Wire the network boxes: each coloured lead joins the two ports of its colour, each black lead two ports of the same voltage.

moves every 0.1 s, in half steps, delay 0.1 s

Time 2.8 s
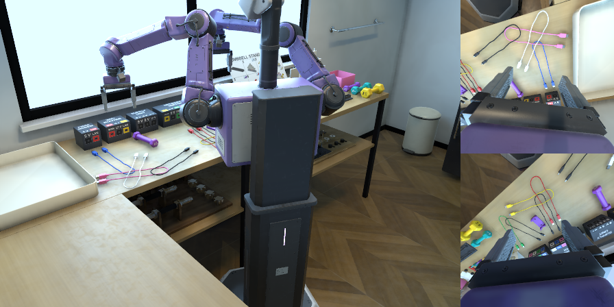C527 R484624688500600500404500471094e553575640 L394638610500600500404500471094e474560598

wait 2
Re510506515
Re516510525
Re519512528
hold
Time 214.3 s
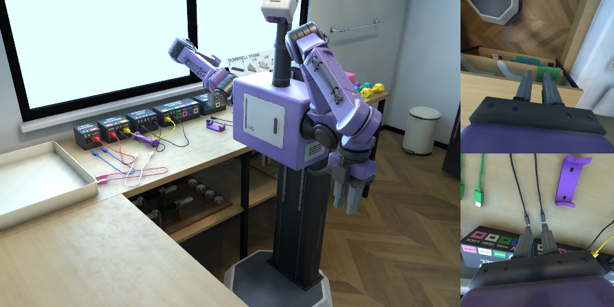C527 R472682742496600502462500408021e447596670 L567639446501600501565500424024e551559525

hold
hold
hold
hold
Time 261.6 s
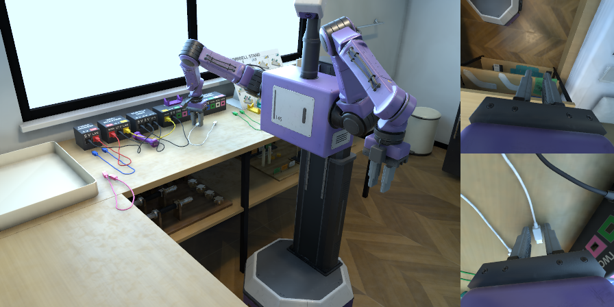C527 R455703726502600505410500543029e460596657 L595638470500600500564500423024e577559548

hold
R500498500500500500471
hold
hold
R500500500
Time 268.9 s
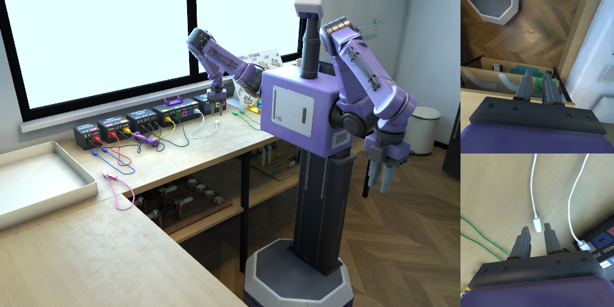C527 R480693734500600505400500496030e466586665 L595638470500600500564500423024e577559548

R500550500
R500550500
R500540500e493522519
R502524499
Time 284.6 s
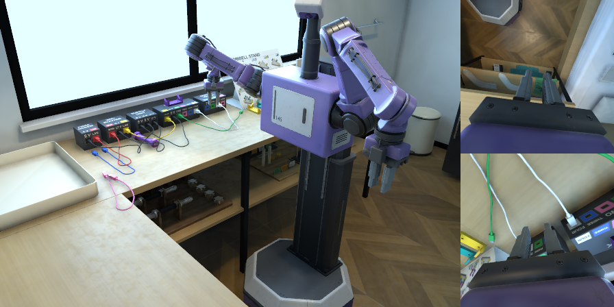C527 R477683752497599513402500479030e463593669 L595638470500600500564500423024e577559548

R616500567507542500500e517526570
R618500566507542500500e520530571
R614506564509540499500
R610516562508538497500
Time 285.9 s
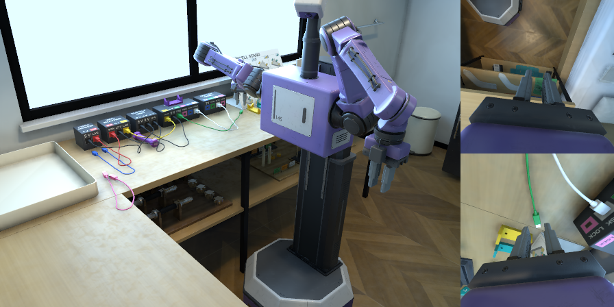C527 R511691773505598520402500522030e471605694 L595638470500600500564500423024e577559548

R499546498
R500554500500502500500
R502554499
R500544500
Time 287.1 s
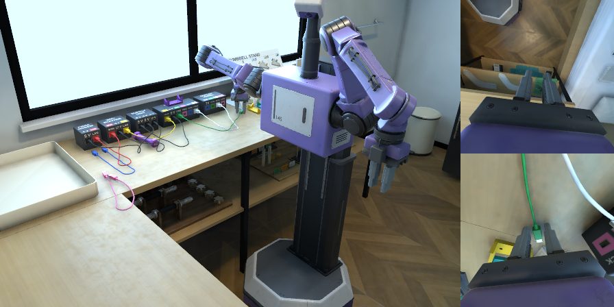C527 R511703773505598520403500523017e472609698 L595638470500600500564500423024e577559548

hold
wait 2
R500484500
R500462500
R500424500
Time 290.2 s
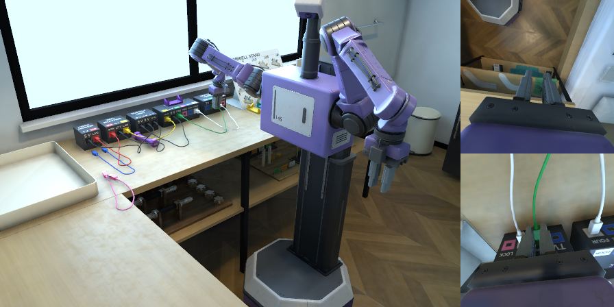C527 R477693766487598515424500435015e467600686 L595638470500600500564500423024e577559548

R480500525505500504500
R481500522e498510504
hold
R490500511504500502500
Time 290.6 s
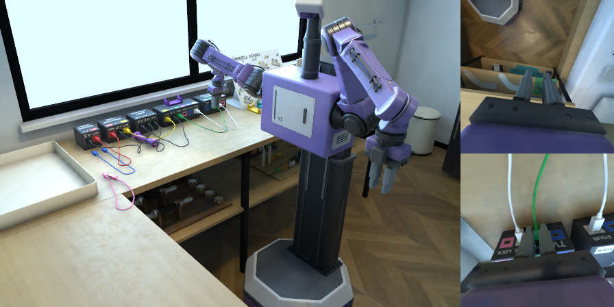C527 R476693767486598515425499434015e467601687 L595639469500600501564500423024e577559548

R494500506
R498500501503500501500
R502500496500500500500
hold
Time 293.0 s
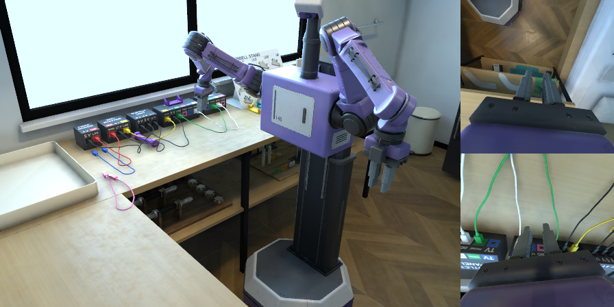C527 R459683724486599508455501411025e464587650 L595638470500600500564500423024e577559548

R438502380498464497500e523490404
R438500380498464497500e528492408
R440500379498464497500e533494411
R440500379497466495500e534498418
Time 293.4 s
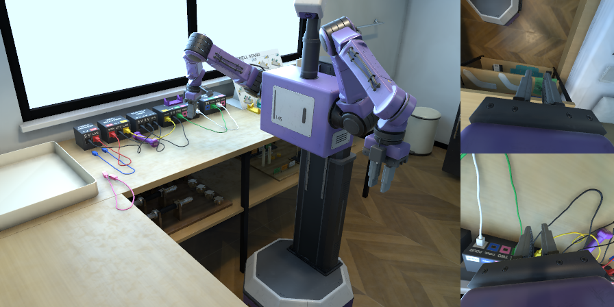C527 R449683703487599504475500403020e468585633 L595638470500600500564500423024e577559548

R439500382497466495500e537500421
R439500382499466496500e538502430
R439500382499466496500e538504434
R438500380499466496500e536506443
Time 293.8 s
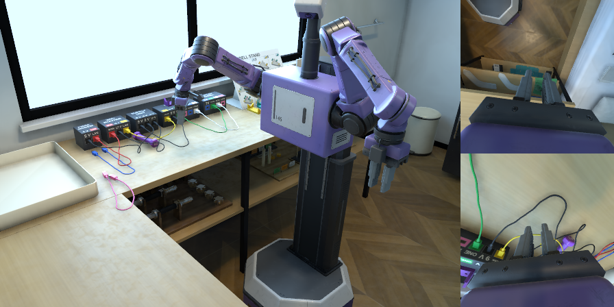C527 R439683682490599501496500400020e475585619 L595638470500600500564500423024e577559548

R438498380498466497500e534510449
R439500382498466497500e530512454
R440500384499466496500e526514459
R440500384499466496500e520516465
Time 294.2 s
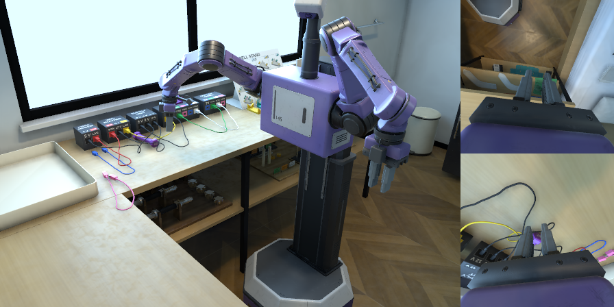C527 R428683661493600499516500401020e481587609 L595638470500600500564500423024e577559548

R439500382499466496500e516518470
R439500382501466497500e511520476
R439500382501466497500e506522480
R440498384501466497500e499524484
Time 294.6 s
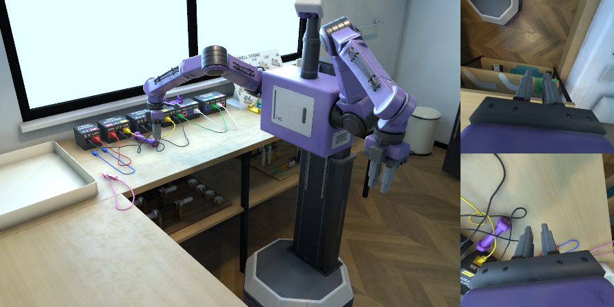C527 R418683640496600499536500407020e485590603 L595638470500600500564500423024e577559548

R440498384501466497500e492526488
R440500384501466497500e487528494
R440502384501466497500e480532499
R441506388501466497500e473538503
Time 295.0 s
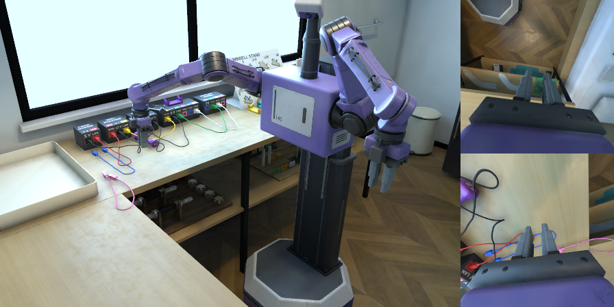C527 R408683619498600499555500417020e484595600 L595638470500600500564500423024e577559548

R446512396501470497500e469546504
R460526428502478499500e470544505
R478534459500488500500e481534503
R491528487
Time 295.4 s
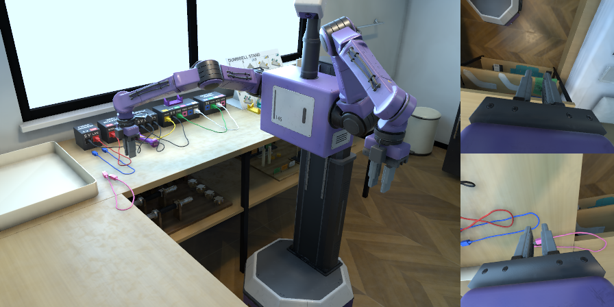C527 R400686602500600500568500427020e479602601 L595638470500600500564500423024e577559548

R498514497
hold
hold
hold
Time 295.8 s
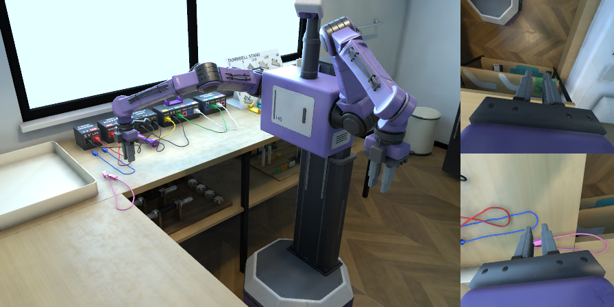C527 R399689601500600500569500428020e478605601 L595638470500600500564500423024e577559548

R498510501
R499522503
R499540503
R499550503
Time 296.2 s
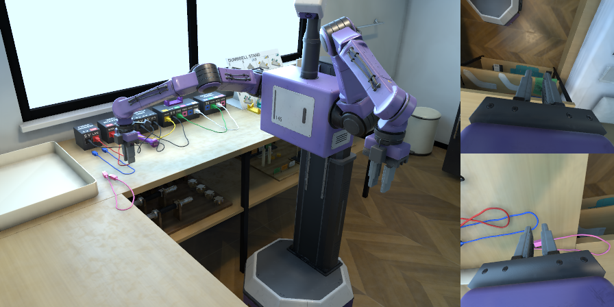C527 R399691602500600500569500428020e478605601 L595638470500600500564500423024e577559548

R498554501
R501552502
R500544500
R500534500500498500500
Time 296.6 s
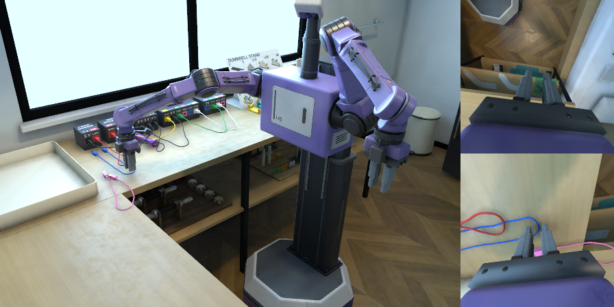C527 R399700602500600500569500428020e476610601 L595638470500600500564500423024e577559548

R500520500e498518497
hold
hold
hold
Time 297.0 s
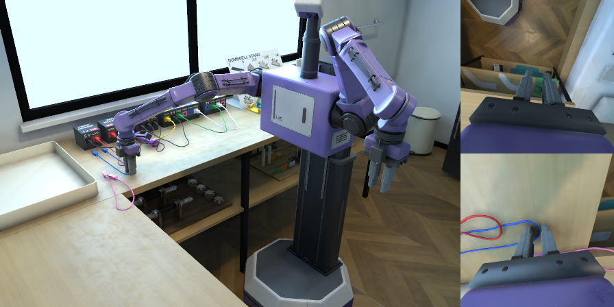C527 R399704602500600500570500428020e475613601 L595638470500600500564500423024e577559548

hold
R500500500500500500480
hold
hold
hold
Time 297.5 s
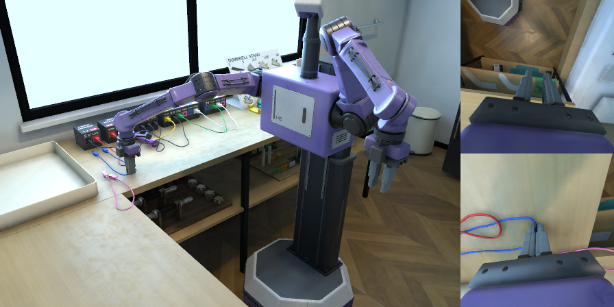C527 R399704602500600500570500428003e475613601 L595638470500600500564500423024e577559548

hold
hold
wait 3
R508488495
R517472486
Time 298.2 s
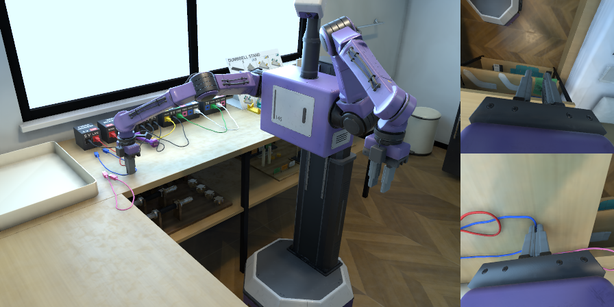C527 R399704602500600500570500428003e475613601 L595638470500600500564500423024e577559548

R530448476
R539428468
R545410463e548420490
R549398461e548404504
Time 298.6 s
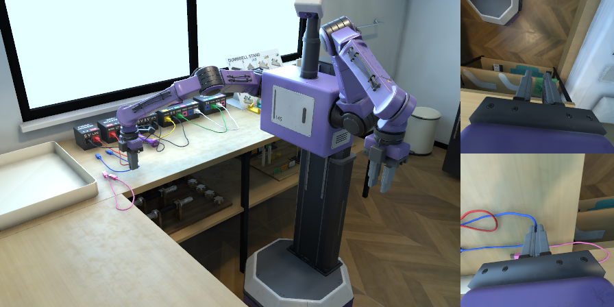C527 R404695598500600500570500428003e480607598 L595638470500600500564500423024e577559548

R549390461e546394520
R549384461e546396530
R546380465e542402539
R541378468e537410550
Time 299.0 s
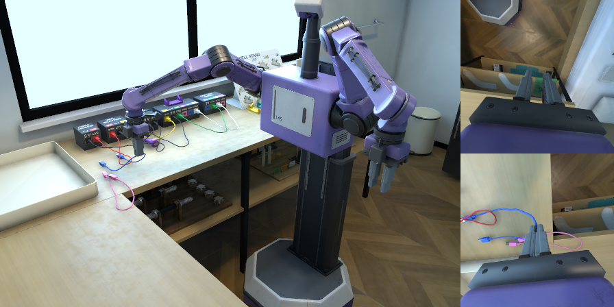C527 R413676591499600500570500428003e489590600 L595638470500600500564500423024e577559548

R531374475e530418560
R523372480e524430558
R514368488
R507368493
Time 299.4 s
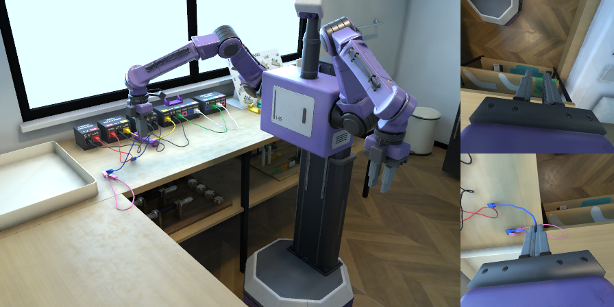C527 R418654587500600500570500428003e495575609 L595638470500600500564500423024e577559548

R503368498
R502368499
R500368500
R498368501
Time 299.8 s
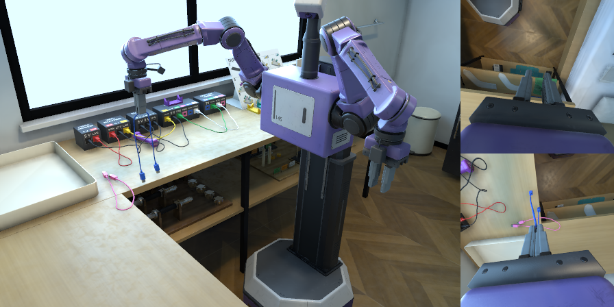C527 R419630586500600500570500428003e497569616 L595638470500600500564500423024e577559548

R498370501e485496524
R500382500
R500422500
R500468500
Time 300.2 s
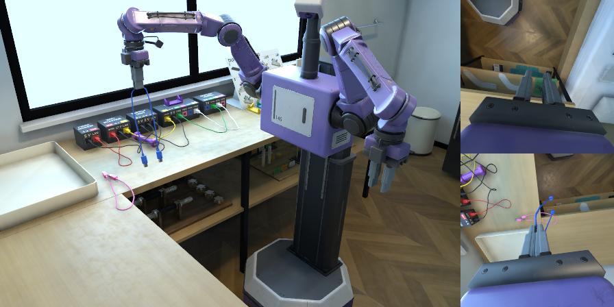C527 R419608586500600500570500428003e495567620 L595638470500600500564500423024e577559548

hold
hold
hold
hold
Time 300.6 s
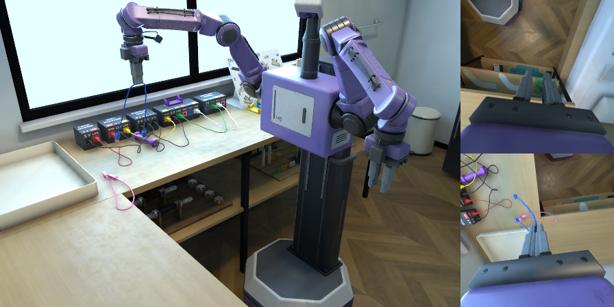C527 R419606586500600500570500428003e494567621 L595638470500600500564500423024e577559548

hold
hold
B494500500
B482500500
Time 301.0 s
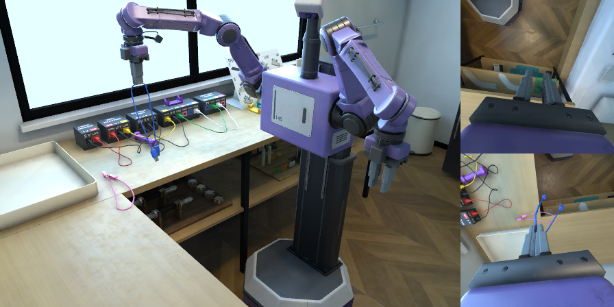C527 R419606586500600500570500428003e494567621 L595638470500600500564500423024e577559548

B466500500
B452500500
B443500501
B438500501
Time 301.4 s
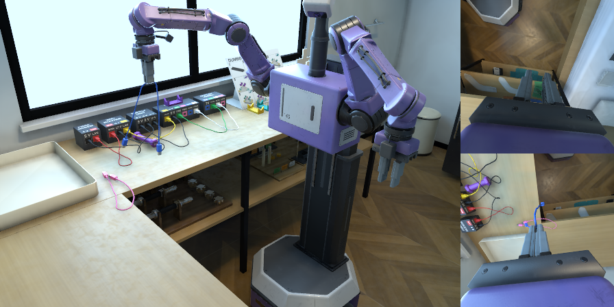C527 R430607595500600500570500428003e503567629 L606639479501600501564500423024e586559556

B439500501
B444500500
B455500500
B468500500
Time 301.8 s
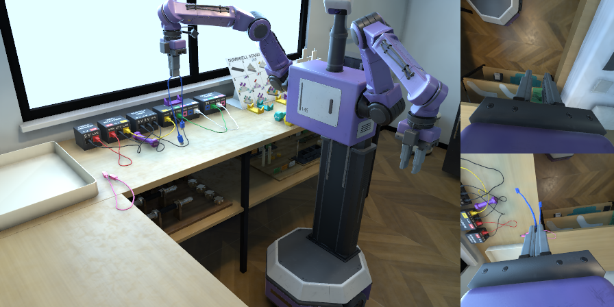C527 R449606612500600500570500429003e522567645 L625638496500600500564500423024e605559572

B483500500
hold
hold
hold
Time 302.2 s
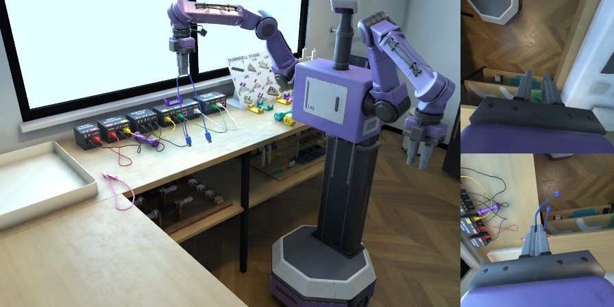C527 R454606616500600500570500429003e529567651 L630638500500600500564500423024e612559578

hold
hold
hold
hold
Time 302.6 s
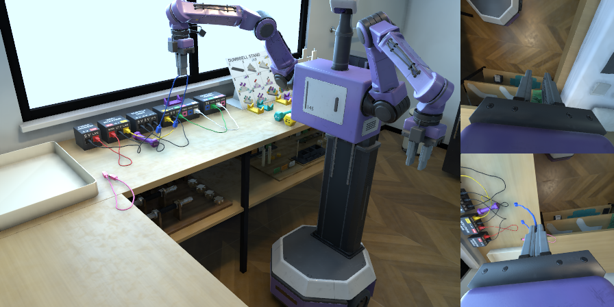C527 R454606615500600500570500429003e528567650 L630638499500600500564500423024e612559577

hold
hold
hold
hold
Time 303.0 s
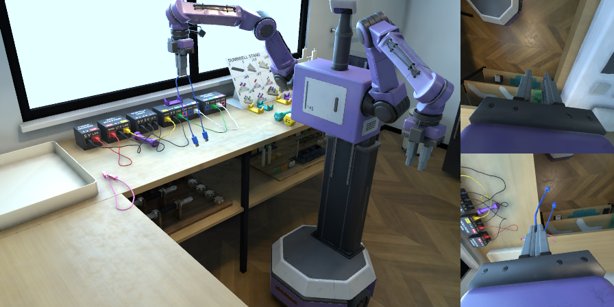C527 R454607615500600500570500429003e528567650 L630638499500600500564500423024e612559577

hold
R499504510500510500500
R501510523500524500500
R505520547500546500500
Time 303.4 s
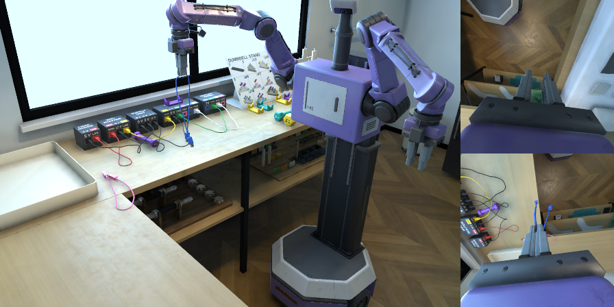C527 R454607616500600500568500426003e528567650 L630638499500600500564500423024e612559577

R508528564500564500500
R510534577500576500500
R508536581500582500500
R509536583500584500500e533490495
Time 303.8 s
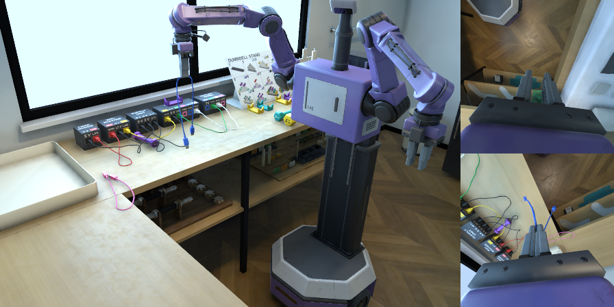C527 R455612627500600499535499406003e534564652 L630638499500600500564500423024e612559577

R509536583502584499500e527494490
R509536583502584499500
R509538583503584501500
R508548581501582502500
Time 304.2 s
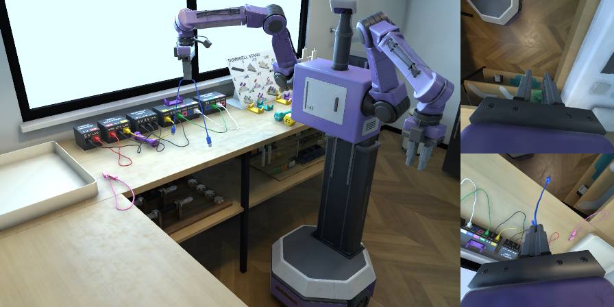C527 R456618642500600500484500401003e539562651 L630638499500600500564500423024e612559577

R506560575501576502500
R502580554500556500500
R499596527500536500500e481520474
R486604493498516501500e471528471
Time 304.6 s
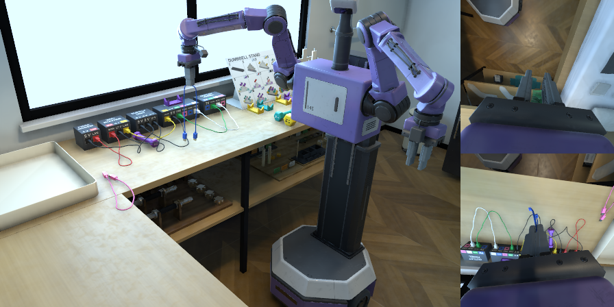C527 R456630654500600500445500417003e540563650 L630638499500600500564500423024e612559577

R470600465497506502500e461532470
R450582435493500507500e451536477
R434564414489500509500e449538481
R425550401486500512500e446542483
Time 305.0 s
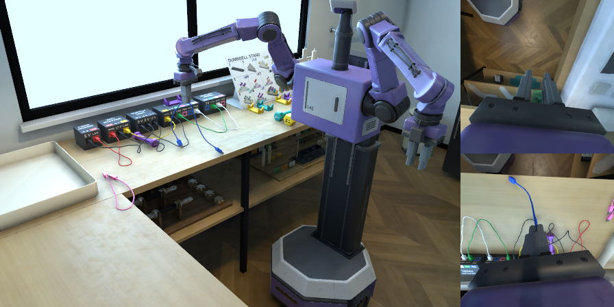C527 R451647647498600497441497419003e533568645 L630638499500600500564500423024e612559577

R421544394486500512500e442548485
R421546394486498512500e441554486
R423552397488498510500e441560486
R428564404488498510500e441568486
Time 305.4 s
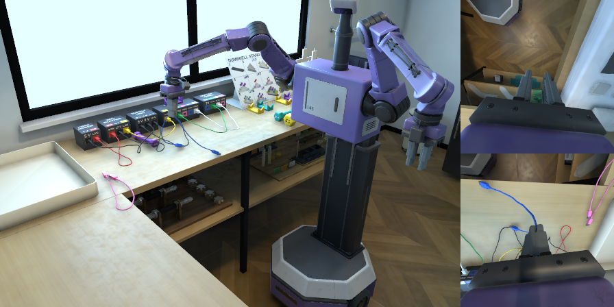C527 R438655629492599490441488420003e524576642 L630638499500600500564500424024e612559577

R436578413488500508500e442576485
R446596428492500505500
R455608439493500504500
R464618452
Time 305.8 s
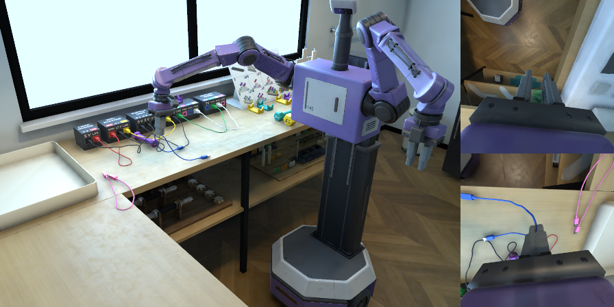C527 R427670614489598485442481421003e513589639 L630638499500600500564500424024e612559577

R470622458
R475620466
R477612469
R483590478
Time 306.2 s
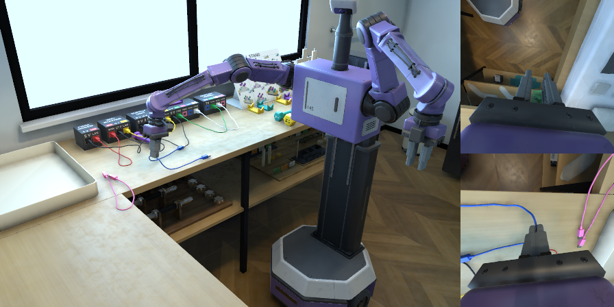C527 R422691607488598484442480421003e505606638 L630638499500600500564500423024e612559577

R487566484
R492534491
R497514495
hold
